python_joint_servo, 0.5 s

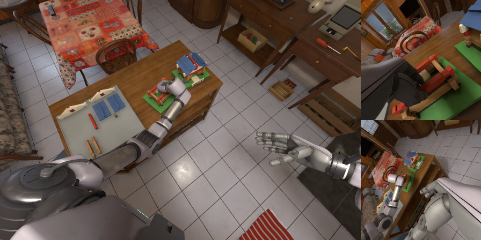R joints -35 128 120 12 36 167, 399 -174 427, -50 80 -33, 77 24 -59, 96, tips 15 -12 123, 26 105 124, 5 106 125, -16 106 122, -40 102 103. L joints 29 -3 61 -42 -81 81, 587 351 104, 3 6 -100, -25 -97 -6, 8, tips 15 -36 124, 22 -60 125, 5 -59 125, -12 -43 56, -28 -40 51. Torso joints 770. Base. Head 30 69. Camera 208 28 837, 31 18 -93, 50 -87 0
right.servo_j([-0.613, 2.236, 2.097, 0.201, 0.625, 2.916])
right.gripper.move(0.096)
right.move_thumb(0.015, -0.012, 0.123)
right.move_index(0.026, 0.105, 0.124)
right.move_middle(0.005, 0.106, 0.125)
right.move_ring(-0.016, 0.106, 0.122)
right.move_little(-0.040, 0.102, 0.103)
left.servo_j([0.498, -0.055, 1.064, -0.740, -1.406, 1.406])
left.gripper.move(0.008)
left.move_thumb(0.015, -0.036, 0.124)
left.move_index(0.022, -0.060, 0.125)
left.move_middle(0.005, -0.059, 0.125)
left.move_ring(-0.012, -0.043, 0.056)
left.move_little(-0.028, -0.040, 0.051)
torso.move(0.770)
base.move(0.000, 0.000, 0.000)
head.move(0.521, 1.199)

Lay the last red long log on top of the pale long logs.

left.servo_j([0.497, -0.054, 1.024, -0.746, -1.376, 1.435])
left.gripper.move(0.000)
left.move_thumb(0.018, -0.064, 0.112)
left.move_index(0.021, -0.046, 0.120)
left.move_middle(0.005, -0.045, 0.118)
left.move_ring(-0.012, -0.042, 0.056)
left.move_little(-0.027, -0.040, 0.051)
